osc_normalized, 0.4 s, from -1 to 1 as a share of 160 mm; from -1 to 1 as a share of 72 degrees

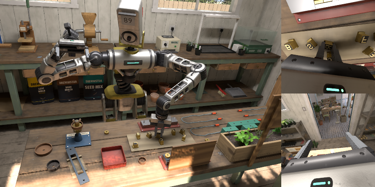R 367 -346 1296, 98 2 -21, 4 -100 8, 110. L 433 87 854, 0 0 -100, 37 93 0, 21. Base. Camera 1263 -335 1616, -83 29 -48, 28 96 9

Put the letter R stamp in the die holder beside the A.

[0.000, 0.000, 0.000, 0.000, 0.000, 0.000, -1.00, -0.080, 0.029, 0.371, 0.000, 0.000, 0.168, 0.78, 0.000, 0.000, 0.000]
